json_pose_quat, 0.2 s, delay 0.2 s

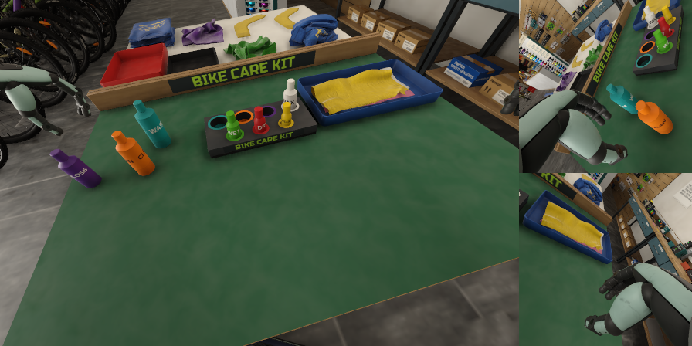R 556 -255 161, 0 0 -100, 99 -12 -1, 36, tips 13 15 105, 18 64 106, 3 64 105. L 485 437 157, 0 0 -100, -99 16 0, 42, tips 13 -12 104, 18 -66 105, 3 -67 105. Base. Camera 273 21 356, 58 20 -79, 21 -97 -9
{"right": {"position": [0.556, -0.255, 0.161], "rotation": [0.003, -0.749, -0.663, 0.001], "gripper": 0.036, "thumb": [0.013, 0.015, 0.105], "index": [0.018, 0.064, 0.106], "middle": [0.003, 0.064, 0.105]}, "left": {"position": [0.485, 0.437, 0.157], "rotation": [0.001, -0.649, 0.761, -0.002], "gripper": 0.042, "thumb": [0.013, -0.012, 0.104], "index": [0.018, -0.066, 0.105], "middle": [0.003, -0.067, 0.105]}, "base": [0.000, 0.000, 0.000]}

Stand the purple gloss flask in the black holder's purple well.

{"right": {"position": [0.556, -0.255, 0.162], "gripper": 0.037, "index": [0.018, 0.063, 0.106], "middle": [0.003, 0.063, 0.105]}, "left": {"position": [0.450, 0.487, 0.136], "rotation": [0.002, -0.654, 0.757, 0.000], "middle": [0.003, -0.066, 0.105]}}
